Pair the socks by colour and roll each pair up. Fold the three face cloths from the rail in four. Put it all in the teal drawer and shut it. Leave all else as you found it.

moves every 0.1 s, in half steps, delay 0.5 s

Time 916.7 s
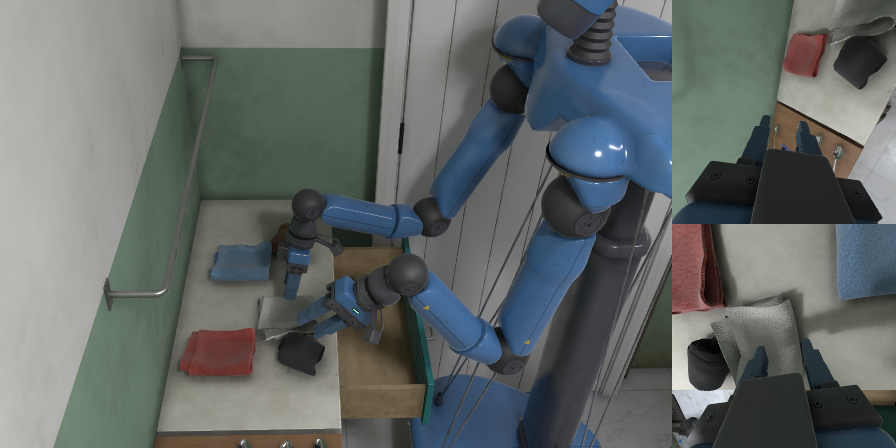C538 R481797564482597483496517598050e566762594 L493751492424564507564577502039e593771495

R499510498498500496500
R500504496497500497500
R500504494496500500500
R500502494494500500500
R500502496494500500496
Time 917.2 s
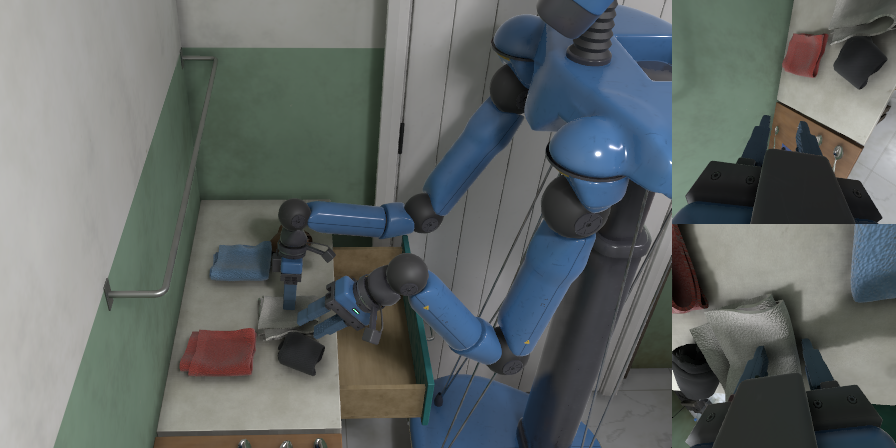C538 R480806564494597478498522598050e561760594 L493751492424564507564577502039e593771495

R501504493494500500500
R501502493491500499496
R501504493491500499500
R500504494491500499496
R501504491489500500500
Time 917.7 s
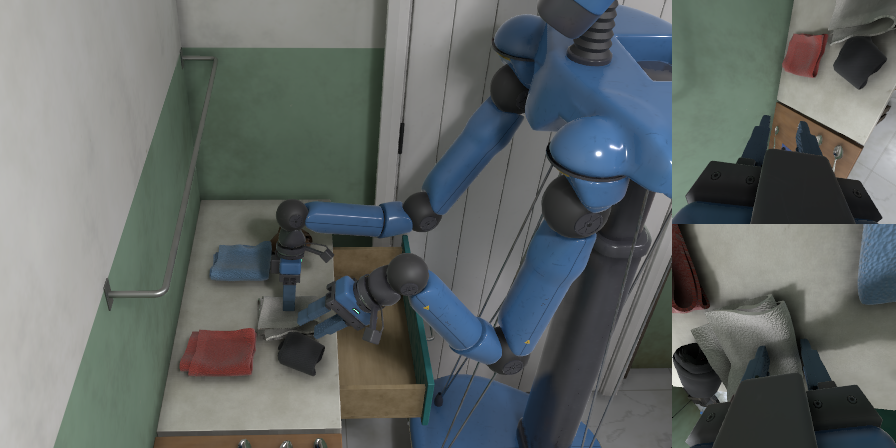C538 R480806563496596474498526596042e560759595 L493751492424564507564577502039e593771495

R501502491487500501496
R501504491486500502500
R500504494489500500496
hold
R499504498500500500496
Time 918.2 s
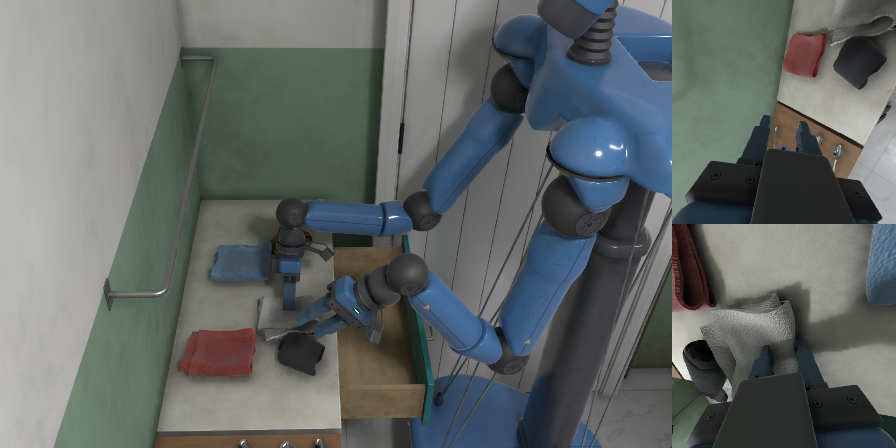C538 R480806562496594466498534594035e561759596 L493750492423564507564577502039e593771495

hold
R499502498500502500496
hold
R500502500500500500496
hold
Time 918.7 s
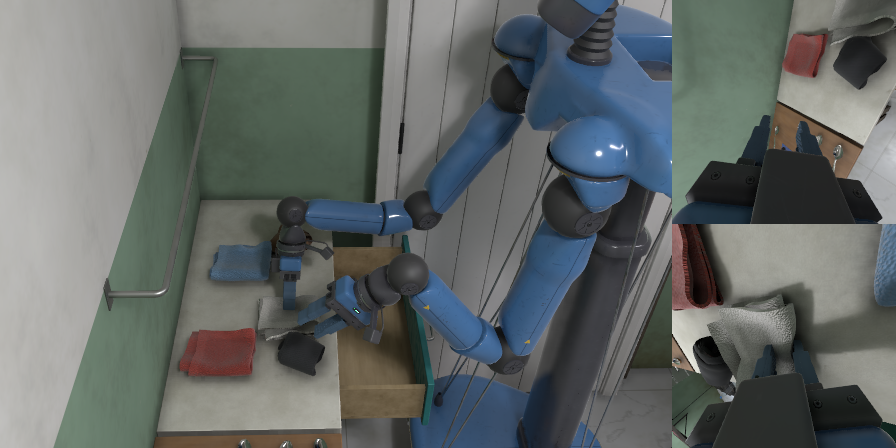C538 R480806561496591459498541591024e561760597 L493750492423564507564577502039e593771495

R500502500501500502496
hold
R500502500500500500496
hold
hold
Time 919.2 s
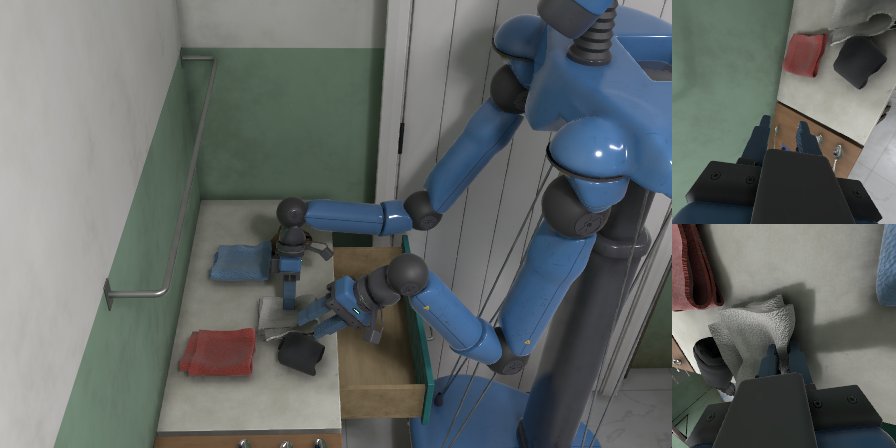C538 R480806560496591459499541591018e561760597 L493750492424564507564577502039e593771495

hold
R500504500500500500496
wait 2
R500490496505500502500
R501474491510502502500
R502462488512502504497
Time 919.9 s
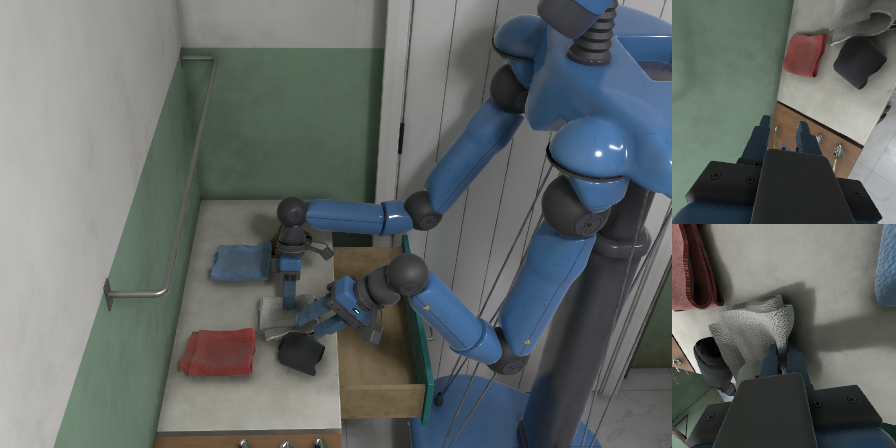C538 R480806560495591459498541591014e561760597 L493750492423564507564577502039e593771495

R501454487513502505497
R499450487514502507497
R499448487513502510497
R502446488513502510500
R505444487514502512500
R509442485514502514500
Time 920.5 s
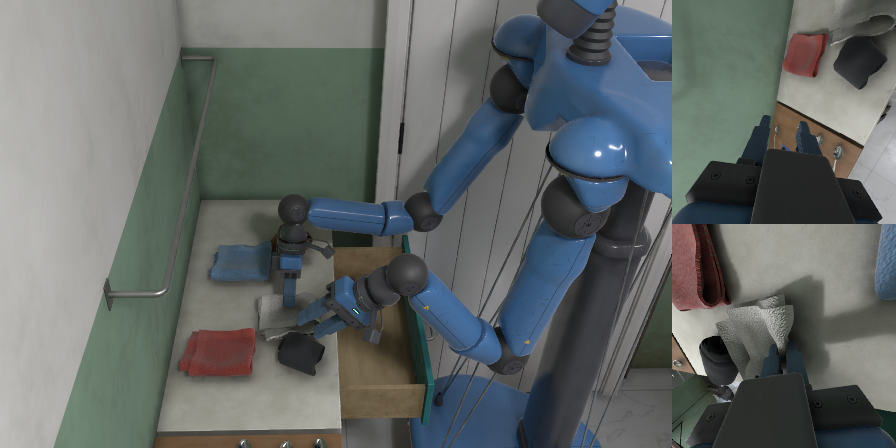C538 R481801559494593464499536593012e562760596 L493751492424564507564577502039e593771495

R514444486512504514500
R517454489512504512500
R520470490510502513500
R527484491507500512500
R539494495506500510500
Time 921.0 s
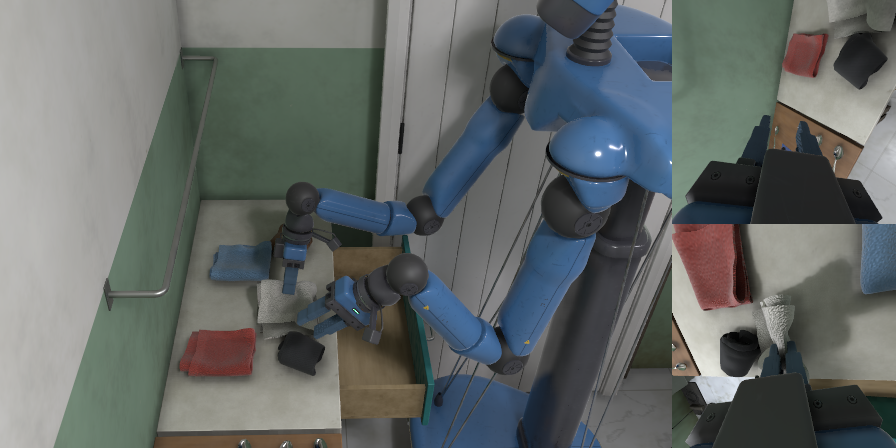C538 R481787555484596476498523597011e562759591 L493751492424564507564577502039e593771495

R555500497505502511500
R568502496505502511500
R576500497504500509500
R578500496503500507500
R575500497
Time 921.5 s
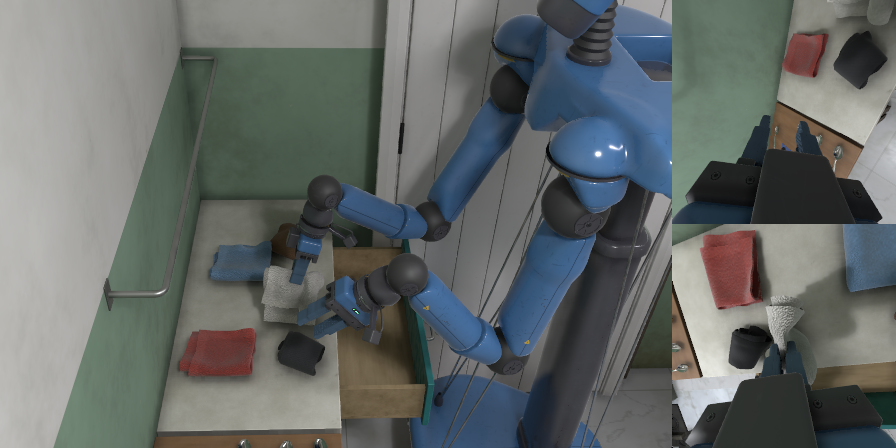C538 R486776552471595486498514599011e566761587 L493751491424564507564577502039e593771495

R569502495503500501500
R563506491
R562512487
R560520484500500496500
R560530482501500491500
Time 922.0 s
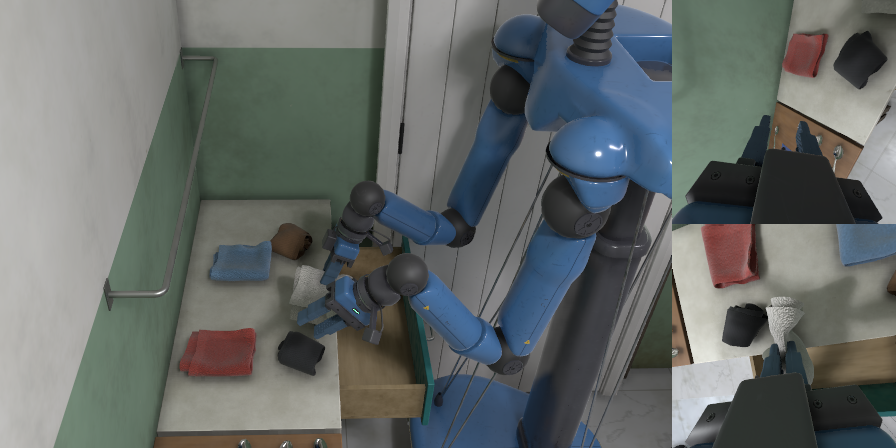C538 R504776551462592490498510600011e583768591 L493751491424564507564577502039e593771495

R556536479500500489500
R549540478500498489500
R537540478500498489500
R522540480500498489500
R511542478499498487500
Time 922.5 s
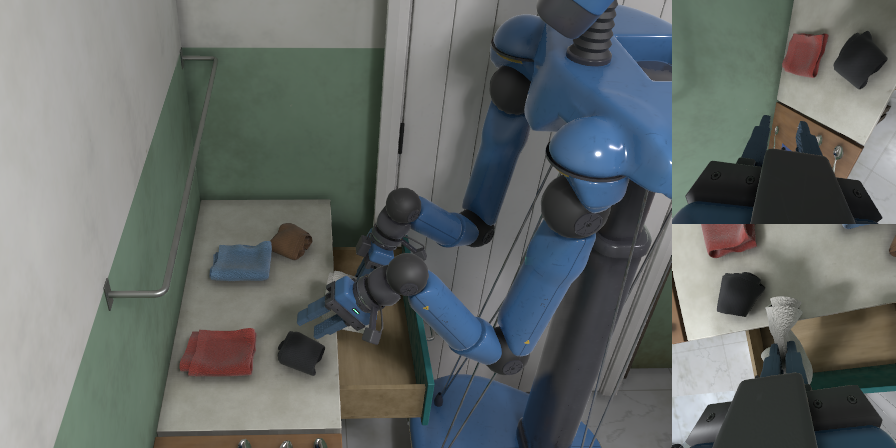C538 R522779548463592491498509600011e595771595 L493751491424564507564577502039e593771495

R503544477497500486500
R501546476496498484500
R500550474494498485500
R501548476491498484500
R502546478491498484500
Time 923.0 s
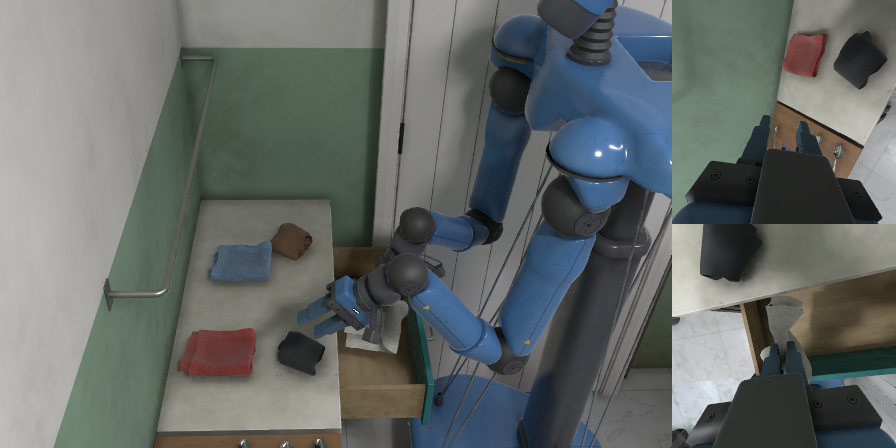C538 R534790543472596491498509600011e600772598 L493751492424564507564577502039e593771495

R501538480495498487500
R500530485496498491500
R501516491
R501504497497500499500
hold
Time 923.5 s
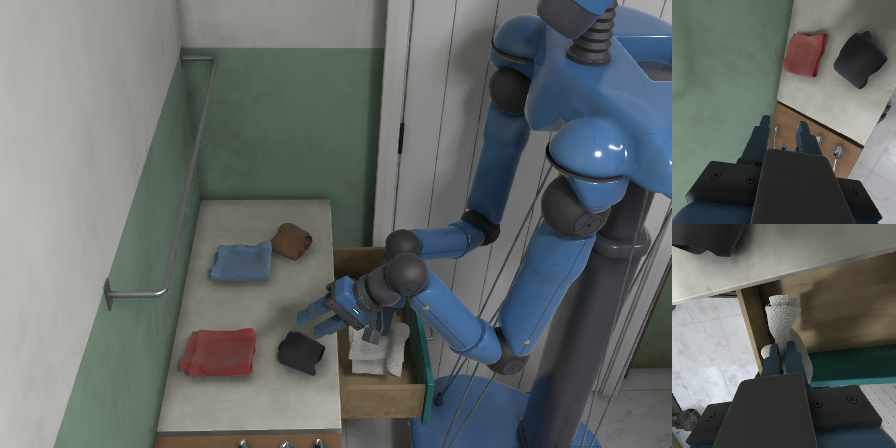C538 R534803536486598486498514599011e597771596 L493751491424564507564577502039e593771495

hold
hold
hold
hold
hold
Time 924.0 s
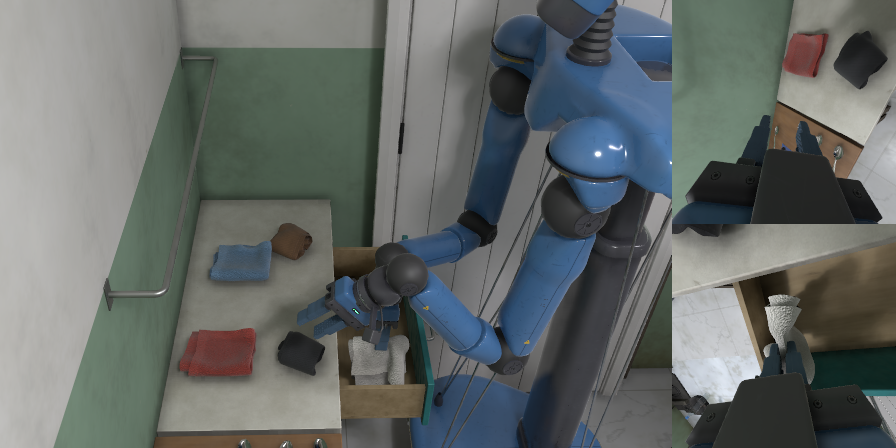C538 R534810533493598483498517599011e596771595 L493751491424564507564577502039e593771495

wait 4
R496510502493500499500
R494520500484500498500
R492528501477500497500
R490530502475498497500
R490532502477498497497
R490532502479498496500
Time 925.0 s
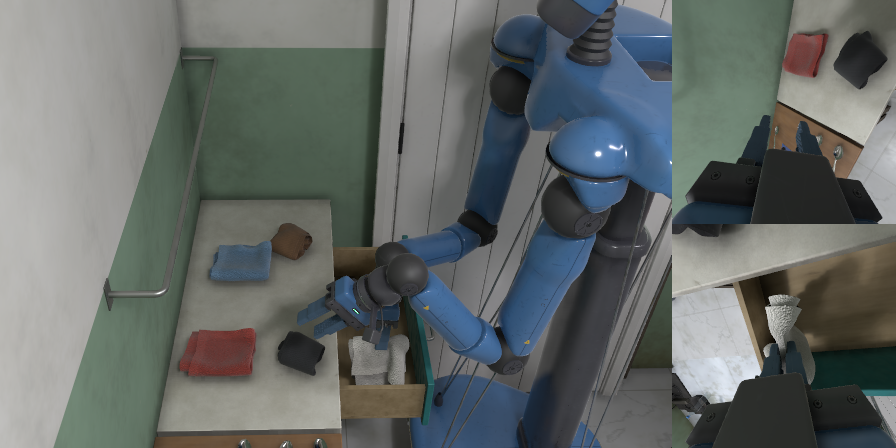C538 R534810533493598483498517598011e596771595 L493751491424564507564577502039e593771495

R492530508481500497500
R493526514484500498500
R494524522488498498500
R494526528491498499500
R495524530491500499500
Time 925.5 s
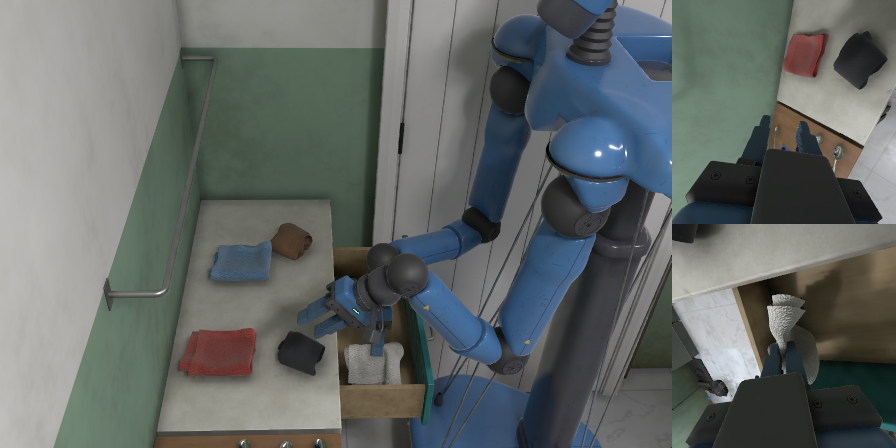C538 R532817533497593464498536593011e599772599 L493751492424564507564577502039e593771495

R496522532493500499500
R497520534495498498500
R499524535
R499528533497500499500
R499530533
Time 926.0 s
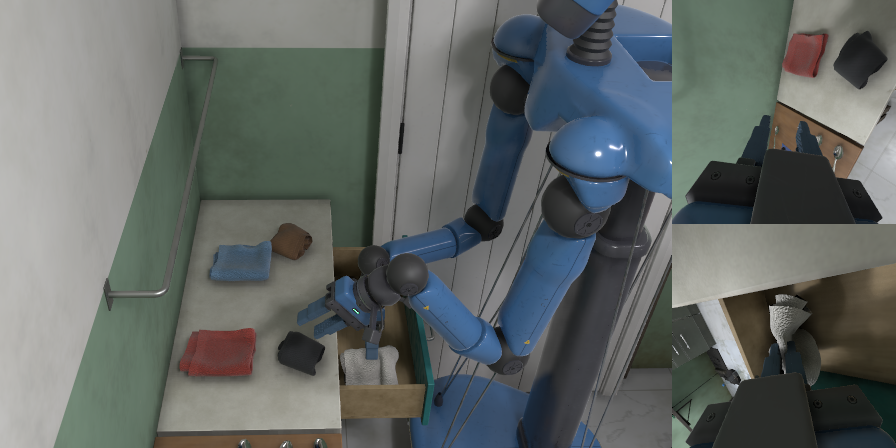C538 R530825538499588452498548588010e601772602 L493751492424564507564577502039e593771495

R500532530497500499500
R499532524
R497528519
R498524516
R501522513
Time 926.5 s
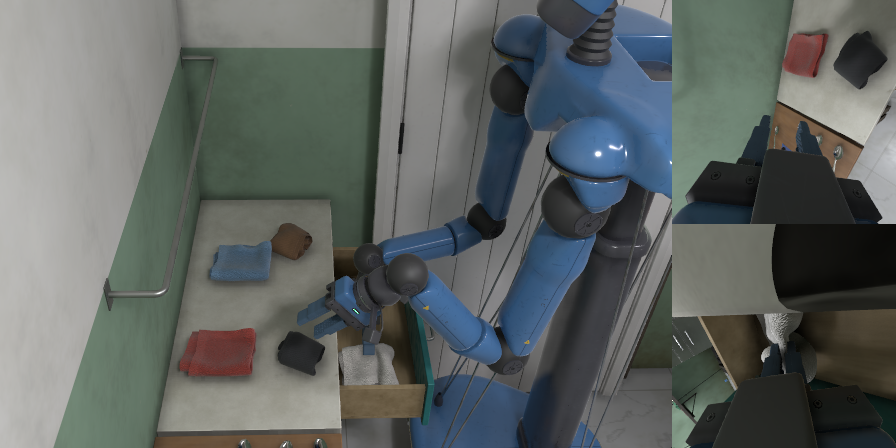C538 R529832547501585448498552585010e603772604 L493751491424564507564577502039e593771495

R500520511
R501516508
R500512506
hold
R501502502
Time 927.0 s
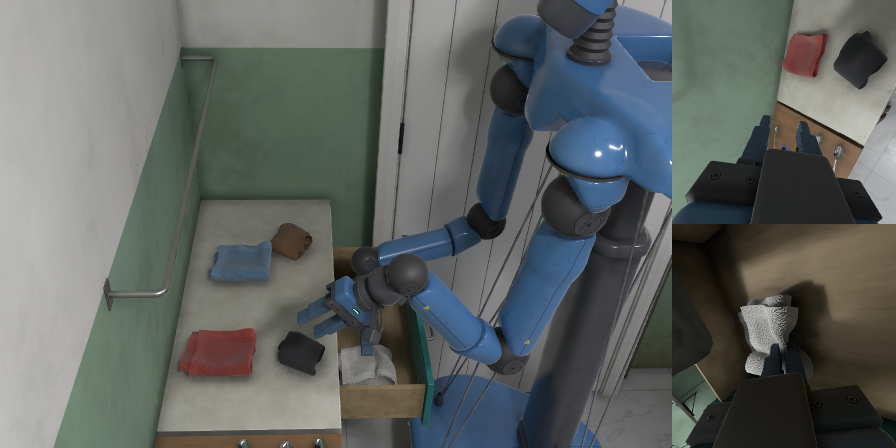C538 R528840553502585447498553585010e603772604 L493751491424564507564577502039e593771495

hold
hold
hold
R499502507
R499502513
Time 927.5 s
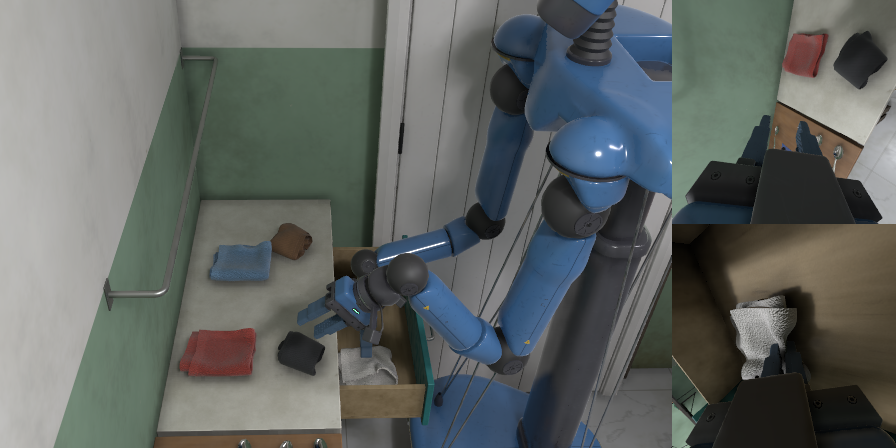C538 R529844555501585447499553585010e602772604 L493751491424564507564577502039e593771495

R499504520498500501500
R499504524
R500504526
R499504524500500500500
R498504520
R498504516
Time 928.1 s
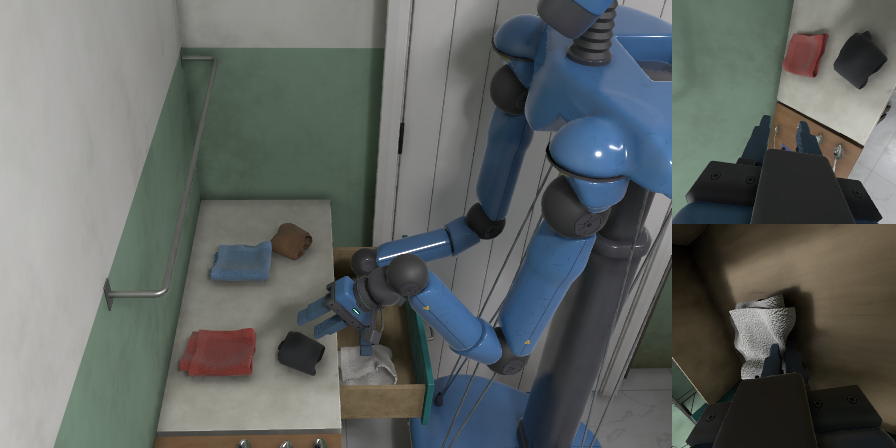C538 R528844557501585447499553585010e603772604 L493751491424564507564577502039e593771495

R498502510
hold
hold
hold
hold
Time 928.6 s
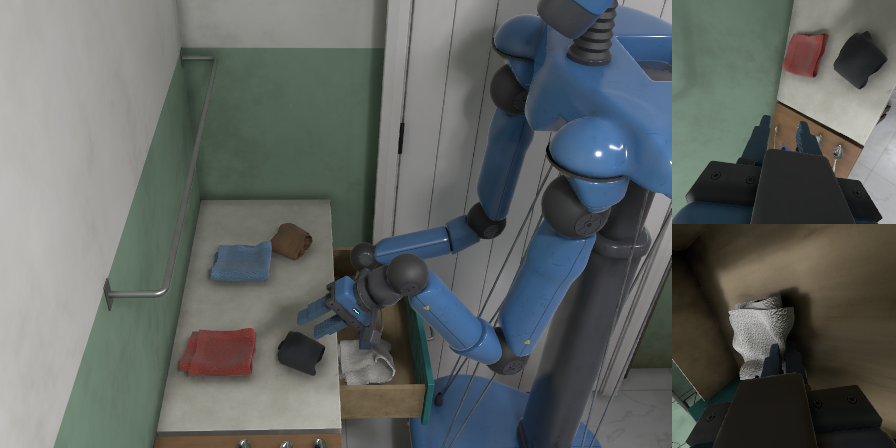C538 R528845563501584445499555584010e603772604 L493751491424564507564577502039e593771495

R501500497500500500506
R500500496500500500511
R500498496
R500498494503500501517
R500498494
R500496496
R499494509
R500492522502500499500
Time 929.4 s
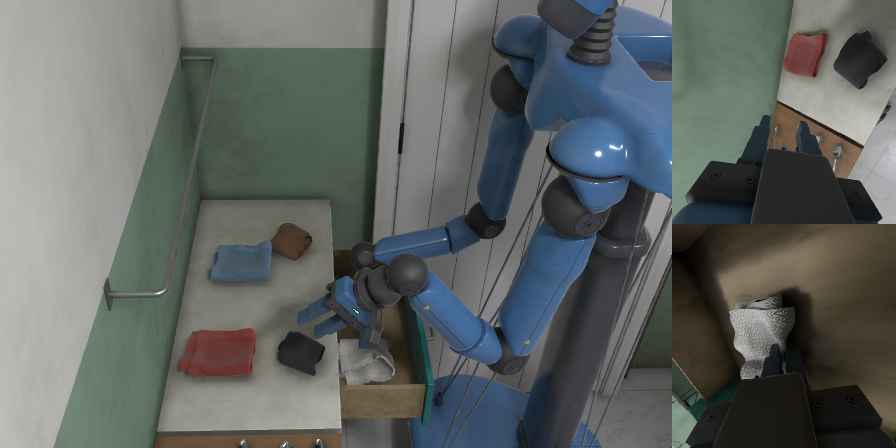C538 R528844563501583445499555583012e603772604 L493751492424564507564577502039e593771495

R500490530504500500500
R499488533504500500504
R499486529504500500500
R499484520506500500506
R501480508511500500500
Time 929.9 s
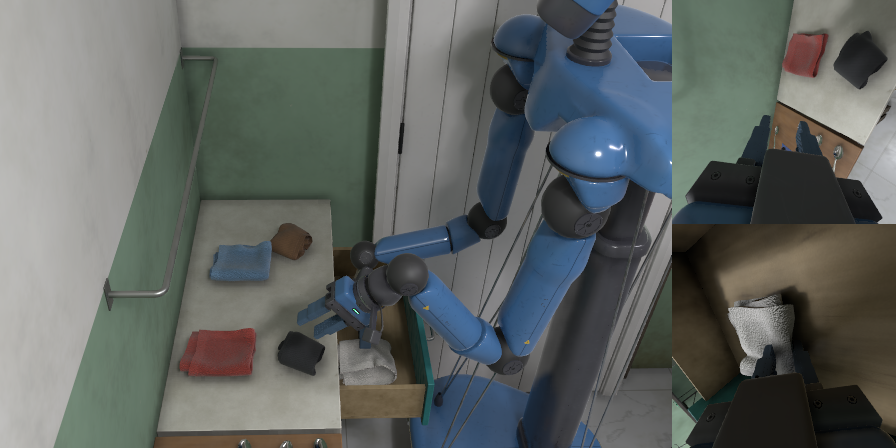C538 R528844564501584446499554584027e604772604 L493751491424564507564577502039e593771495

R502474499513500501503
R502464495517500504500
R501458493521502504500
R501456493521502504500
R503458492521500504504
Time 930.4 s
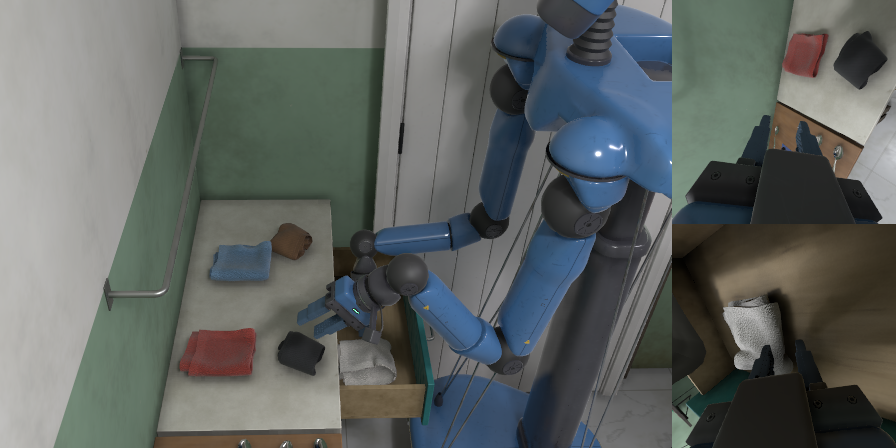C538 R528840571501587450499550587033e605772604 L493751492424564507564577502039e593771495

R503464492519500503500
R501470493514502503500
R500482496508500503500
R499494498503500501500
hold
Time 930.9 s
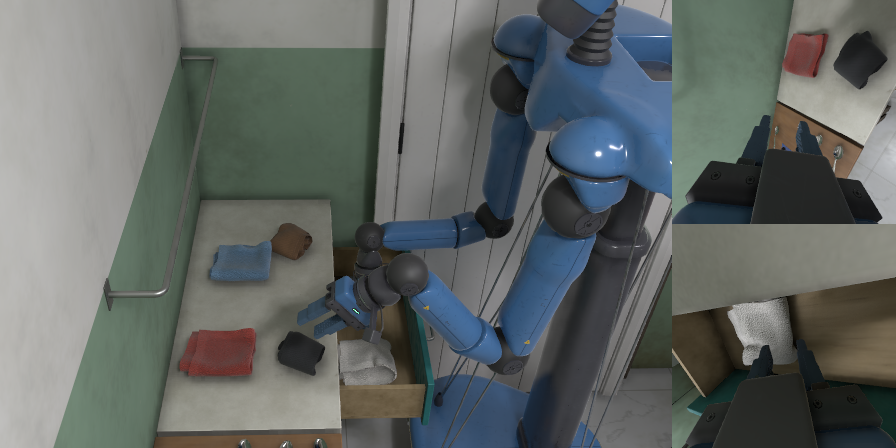C538 R528829570497594467498533594040e608772605 L493751491424564507564577502039e593771495

hold
R502504478504498498500
R500506452510498498497
R499504434514496498500
R499506425514496498500
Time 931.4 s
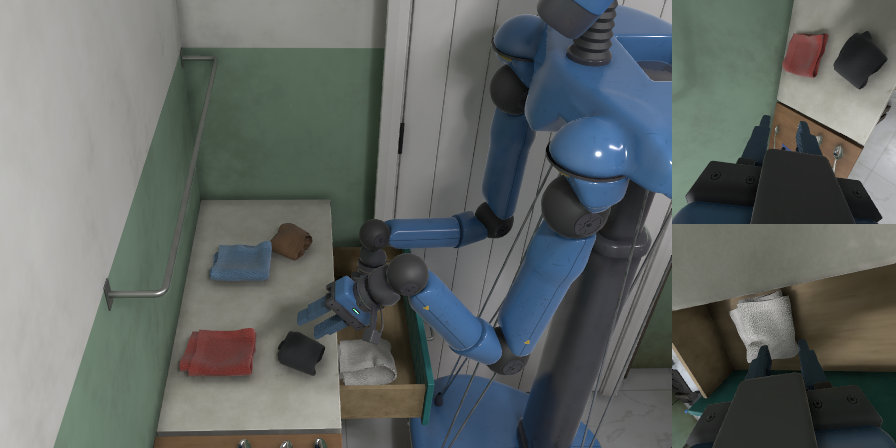C538 R528824568495597476498524597040e608772605 L493751491424564507564577502039e593771495

R498508423514496498500
R498508427514498498496
R499508440512498497500
R501510454512498497500
R500516470510498498500
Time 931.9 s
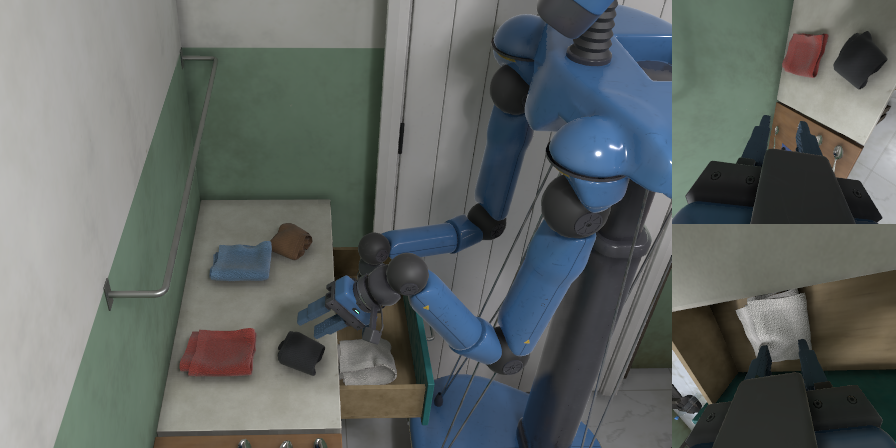C538 R528825557497599484497516599040e603772603 L493751492424564507564577502039e593771495

R498524479508498499500
R498532486506498500500
R500540489506498500500
R498544490507500501500
R499546492507500501500
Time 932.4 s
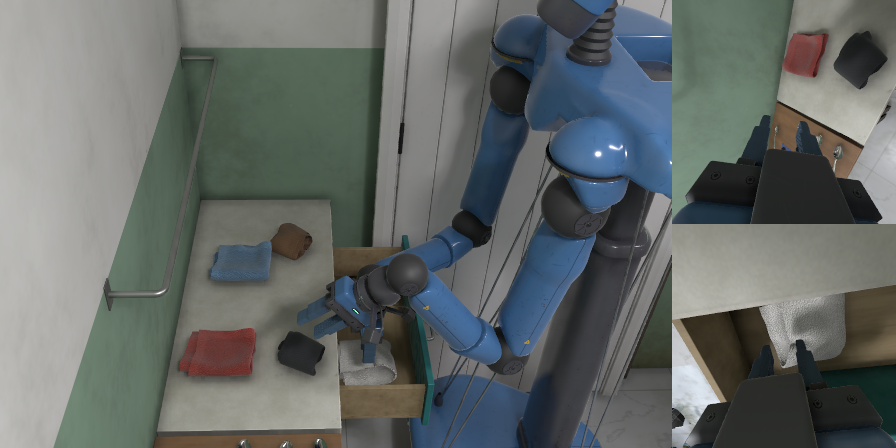C538 R528828541499600497495503600034e592770593 L493751491424564507564577502039e593771495

R499546492506498500500
R500542494
R500534494504500500500
R500528496504500500496
R501520497
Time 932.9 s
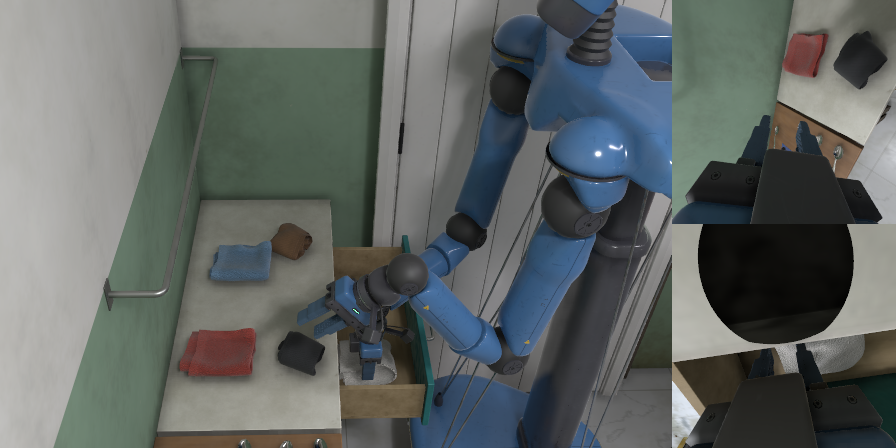C538 R528839537499600504494496600034e588769588 L493751492424564507564577502039e593771495

R501516502
R502516504
R502518504495500498496
R502516506
R502516506495500498496
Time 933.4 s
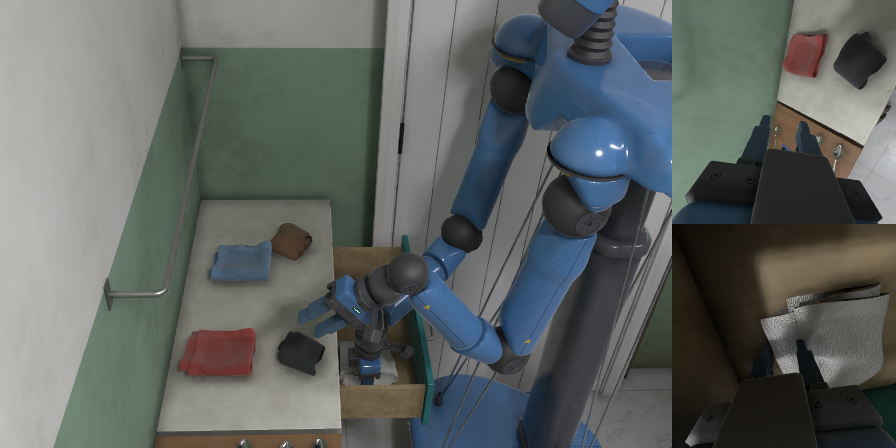C538 R527847536499599510493490599035e583766583 L493750492423564507564577502039e593770495

hold
R502516506496500500496
R501516508
R500518506496498500496
hold
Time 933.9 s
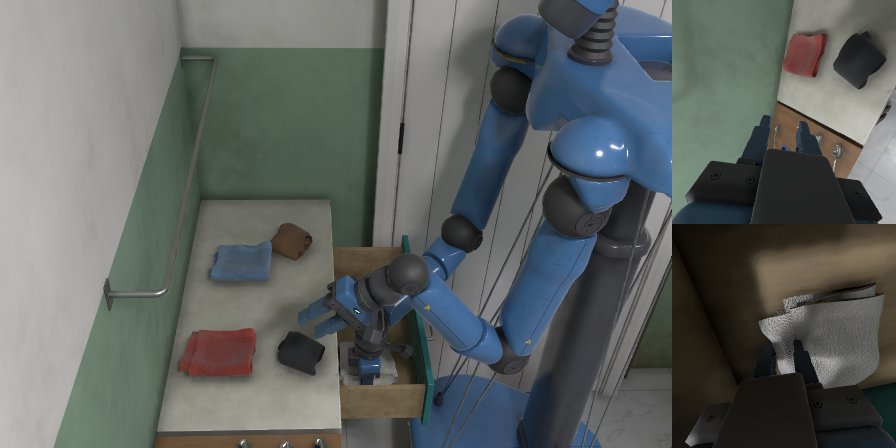C538 R527847537499599511493489599025e583767583 L493750492423564507564577502039e593771495

R502518504496500500496
hold
R503518501497500499496
hold
R502518499497500497497
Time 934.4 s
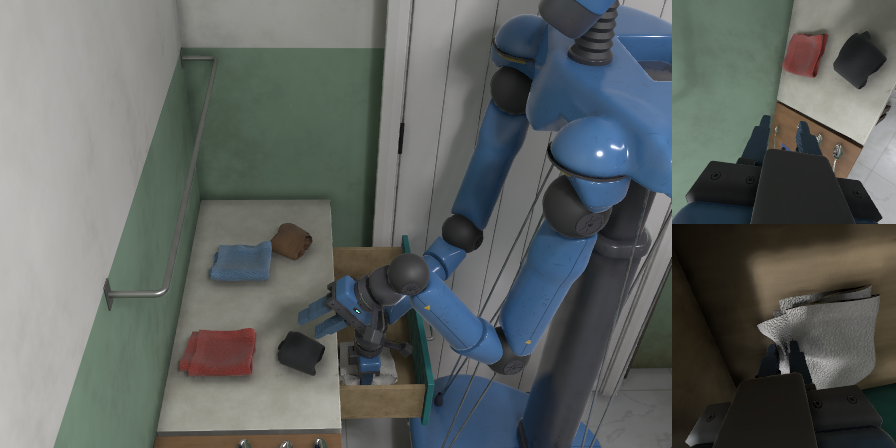C538 R527846538499599510493490599018e584767584 L494750491423564507564577502039e593771495

hold
R502518499496500500497
hold
hold
hold
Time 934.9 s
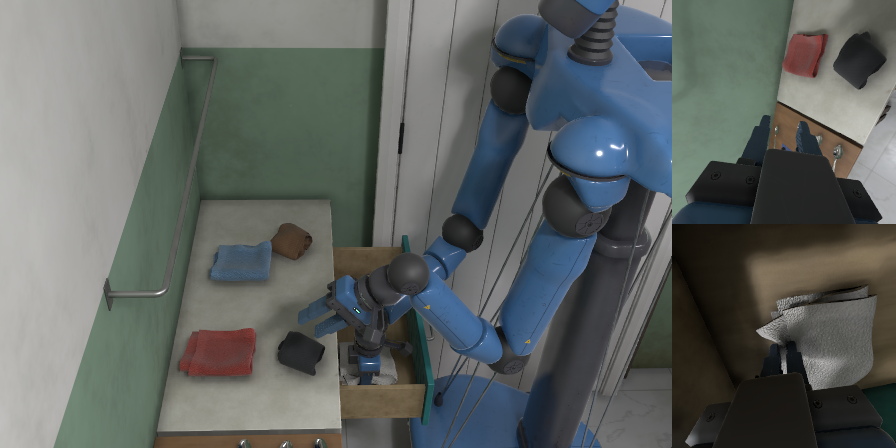C538 R527846538499599511493489599009e584767584 L493750492423564507564577502039e593771495

R502516499495500498497
R503504503
R503490507493500499500
R503476512491500499500
R504462516491502499500
R503456518491502499506
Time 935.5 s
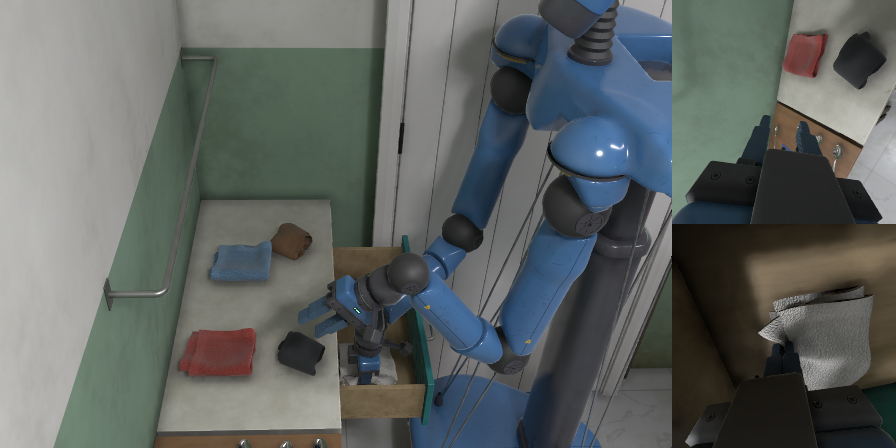C538 R527846538499599510493489599006e584767584 L493750492423564507564577502039e593771495

R501456519493502499500
R499458524491502499500
R499460529489500500500
R502464536488500498500
R500464541487502499500
